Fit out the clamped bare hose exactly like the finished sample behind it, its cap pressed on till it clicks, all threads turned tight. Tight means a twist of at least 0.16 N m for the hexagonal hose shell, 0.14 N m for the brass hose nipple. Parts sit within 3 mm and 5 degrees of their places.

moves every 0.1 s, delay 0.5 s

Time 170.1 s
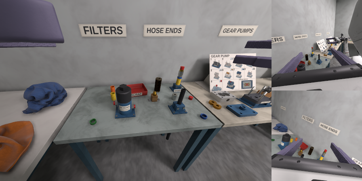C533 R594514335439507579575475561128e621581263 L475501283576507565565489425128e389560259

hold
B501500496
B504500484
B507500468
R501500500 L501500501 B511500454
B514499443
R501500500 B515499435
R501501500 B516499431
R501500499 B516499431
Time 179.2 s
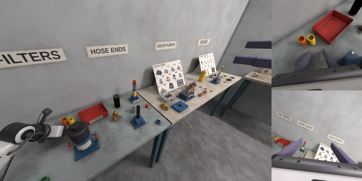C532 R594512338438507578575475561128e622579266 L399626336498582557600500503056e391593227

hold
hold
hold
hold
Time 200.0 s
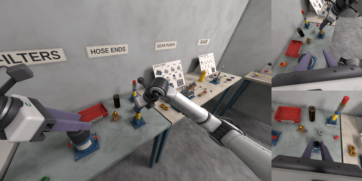C532 R504599356472584545585500553031e585579302 L454566305533579551584500445057e374551240

hold
hold
hold
hold
hold
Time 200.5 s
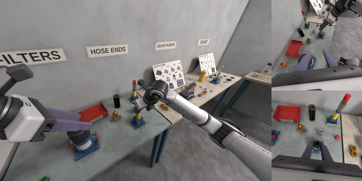C532 R504601356471584546585500553031e585580301 L454567305533579551584500445057e374551241

R499498502
R496495507
R492494515498498499500
R488496525496495496497
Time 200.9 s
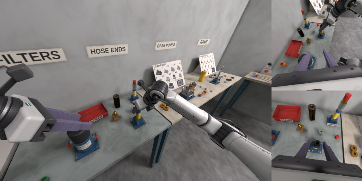C532 R504602356471584546585500553056e586580301 L454566305533579551584500445057e374551240

R488502531494492494500
R492510532492489494500
R496517529492488493500
R500522524493489493500
R501521516494492495500
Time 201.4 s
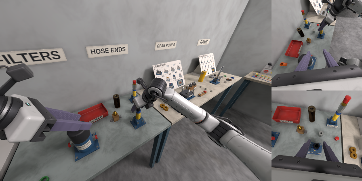C532 R502600359471585544584500554056e583578303 L454566305533579551584500445057e374551240

R502515509496494497500
R501509504498497498500
R500504502500499499500
hold
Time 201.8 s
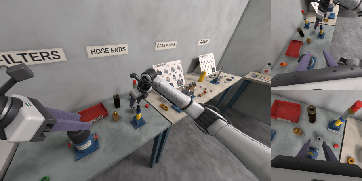C532 R499605374475593527573499568053e568568311 L454566305533579551584500445057e374551240

R501500500
hold
hold
hold
